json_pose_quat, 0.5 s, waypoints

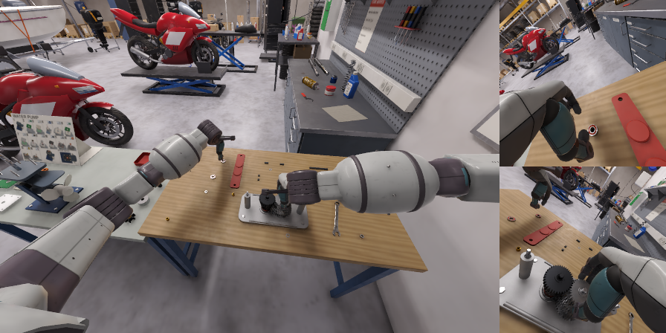R 566 -74 102, 0 0 -100, 100 0 0, 53, tips 21 20 153, 34 93 155, 9 93 154. L 860 261 57, 0 -1 -100, -98 -22 0, 24, tips 24 -27 134, 25 -89 135, 8 -54 93. Base. Camera 157 10 670, 71 9 -70, 12 -99 0
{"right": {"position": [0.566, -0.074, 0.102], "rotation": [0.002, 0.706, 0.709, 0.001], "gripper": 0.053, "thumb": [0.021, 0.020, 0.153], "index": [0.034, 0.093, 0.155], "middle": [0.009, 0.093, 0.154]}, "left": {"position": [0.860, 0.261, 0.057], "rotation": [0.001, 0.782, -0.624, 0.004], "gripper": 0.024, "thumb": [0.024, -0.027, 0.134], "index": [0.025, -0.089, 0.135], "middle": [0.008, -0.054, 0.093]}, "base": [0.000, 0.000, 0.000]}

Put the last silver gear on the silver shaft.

{"right": {"position": [0.566, -0.074, 0.101], "gripper": 0.057, "thumb": [0.021, 0.018, 0.153], "index": [0.034, 0.095, 0.155], "middle": [0.009, 0.095, 0.154]}, "left": {"position": [0.860, 0.259, 0.026], "gripper": 0.023, "thumb": [0.024, -0.028, 0.133], "index": [0.025, -0.088, 0.136]}}
